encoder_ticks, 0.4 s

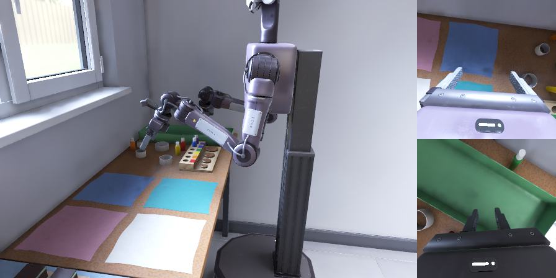R joints -16 18 6 123 20 -98 38, 396 -378 110, 19 -28 -94, -83 -55 -1, 38. L joints 5 5 -12 118 3 -93 9, 528 171 185, 50 -1 -87, 0 -100 1, 110. Torso joints 770. Base. Camera 109 1301 606, 14 -94 -33, -99 -15 1
1866,2251,2117,3452,2277,937,2477,38,2105,2107,1916,3394,2086,993,2154,110,770,0,0,2048

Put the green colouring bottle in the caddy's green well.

1901,2282,2160,3385,2318,911,2550,38,2104,2107,1916,3394,2086,993,2154,110,770,0,0,2048
